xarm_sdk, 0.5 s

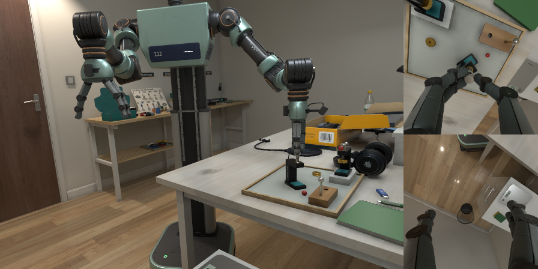R 615 -85 1037, 0 0 -100, 0 100 0, 126, tips 0 -75 146, 12 74 147, -12 74 147. L 458 468 890, 0 0 -100, 98 -22 0, 10, tips 0 14 146, 12 -13 147, -12 -14 147. Base. Camera 1317 338 1108, -96 -19 -19, -18 98 -6
right.set_servo_cartesian([615.0, -85.3, 1037.1, -179.9, -0.1, 180.0])
right.set_gripper_position(850)
right.move_thumb(0.0, -74.9, 145.6)
right.move_index(11.5, 73.6, 146.7)
right.move_middle(-11.5, 73.6, 146.7)
left.set_servo_cartesian([457.6, 467.7, 889.6, -179.9, -0.2, 77.5])
left.set_gripper_position(69)
left.move_thumb(0.0, 13.8, 146.0)
left.move_index(11.5, -13.1, 147.2)
left.move_middle(-11.5, -13.9, 147.0)
base.move(0.0, 0.0, 0.0)

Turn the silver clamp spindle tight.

right.set_servo_cartesian([614.7, -85.2, 1037.3, -180.0, -0.1, 180.0])
left.set_servo_cartesian([456.7, 466.7, 884.9, -179.9, -0.1, 35.6])
left.set_gripper_position(0)
left.move_thumb(0.0, 2.9, 140.7)
left.move_index(11.5, -5.4, 143.9)
left.move_middle(-11.5, -7.5, 144.4)
base.move(0.0, -0.1, 0.0)
